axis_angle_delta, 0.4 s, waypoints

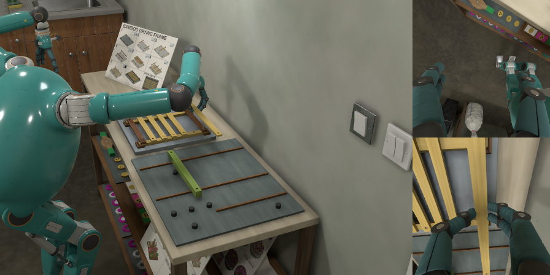R 587 -259 105, 4 -2 -100, 93 -38 4, 16, tips 0 -16 145, 12 16 146, -12 17 146. L 290 404 189, 0 0 -100, 0 -100 0, 126, tips 0 75 145, 12 -74 147, -12 -74 147. Base. Camera -637 -1576 958, 61 63 -48, 72 -70 0

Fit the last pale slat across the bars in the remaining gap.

right position: 2.0 14.0 -1.1; rotation: 0.60 -0.66 0.45 0.1; gripper: 0.1; thumb: 0.0 2.7 -1.4; index: 0.0 -2.1 -0.9; middle: 0.0 -2.1 -0.9
left position: 0.0 0.0 0.1; rotation: -0.45 -0.89 0.08 0.1
base: 0.0 0.0 0.0
